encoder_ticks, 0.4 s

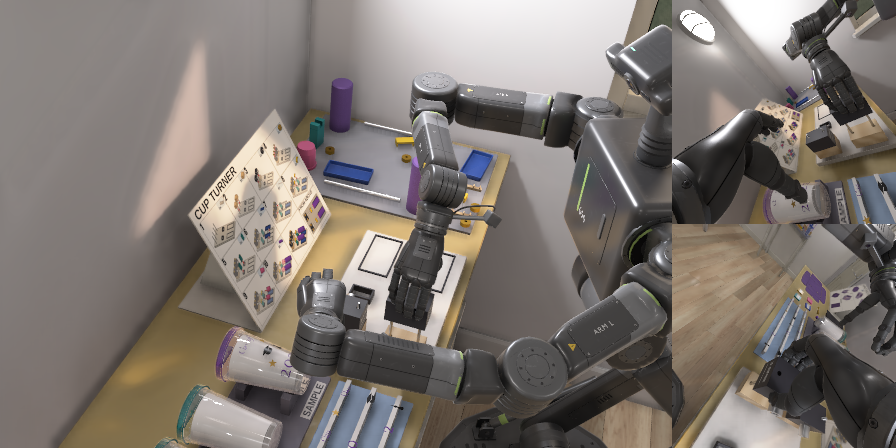R joints 90 23 -90 112 71 -56 25, 394 70 969, 4 -1 -100, 38 93 1, 46, tips 15 15 124, 22 76 125, 4 76 126, -12 76 122, -28 71 109. L joints 83 34 -65 46 134 -90 -83, 570 180 1045, -3 -45 -89, 11 89 -45, 96, tips 15 12 123, 21 -106 124, 4 -106 125, -13 -107 122, -28 -104 102. Torso joints 296. Base. Camera 669 1136 2029, -8 -77 -63, -100 6 6
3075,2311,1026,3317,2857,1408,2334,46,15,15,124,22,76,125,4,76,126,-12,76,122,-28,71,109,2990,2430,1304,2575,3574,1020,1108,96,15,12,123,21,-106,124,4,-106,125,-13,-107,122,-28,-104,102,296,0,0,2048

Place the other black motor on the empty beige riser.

3061,2310,1019,3314,2840,1416,2335,31,17,58,110,20,52,119,4,63,122,-12,70,121,-27,70,109,2990,2430,1304,2576,3574,1020,1108,96,15,12,123,21,-106,124,4,-106,125,-13,-107,122,-28,-104,102,296,0,0,2048
